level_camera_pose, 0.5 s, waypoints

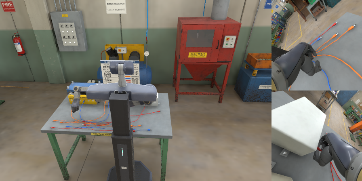R 70 1189 1692, 1 100 3, 99 0 -14, 1, tips 17 36 105, 18 58 107, 6 45 63, -10 43 56, -22 42 51. L -677 1154 1555, -2 100 1, 11 0 99, 9, tips 17 -30 106, 17 -65 108, 6 -43 74, -10 -40 66, -21 -39 59. Base. Camera 1232, -2 51 86, 100 3 0
R518797673501600503599500486001t500500500i500500500m500500500r500500500l500500500 L331788639498600501511500599009t500500500i500500500m500500500r500500500l500500500 B500500500

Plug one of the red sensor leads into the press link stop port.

R517797677501600504599500487000t503517490i504483489 L331789639498600500511500599009
